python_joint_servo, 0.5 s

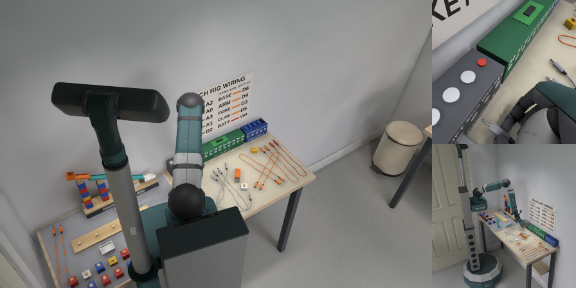R joints 20 67 104 -12 63, 541 -133 34, 21 50 -84, 27 -86 -44, 1, tips 19 35 106, 19 56 107, 7 45 62. Torso joints 796. Base. Camera -613 160 1449, 66 -24 -71, -34 -94 1
arm.servo_j([0.343, 1.164, 1.823, -0.202, 1.106])
arm.gripper.move(0.001)
arm.move_thumb(0.019, 0.035, 0.106)
arm.move_index(0.019, 0.056, 0.107)
arm.move_middle(0.007, 0.045, 0.062)
torso.move(0.796)
base.move(0.000, 0.000, 0.000)

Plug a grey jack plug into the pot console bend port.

arm.servo_j([0.324, 1.179, 1.767, -0.159, 1.072])
arm.move_thumb(0.020, 0.040, 0.103)
arm.move_index(0.020, 0.050, 0.104)
arm.move_middle(0.007, 0.045, 0.063)
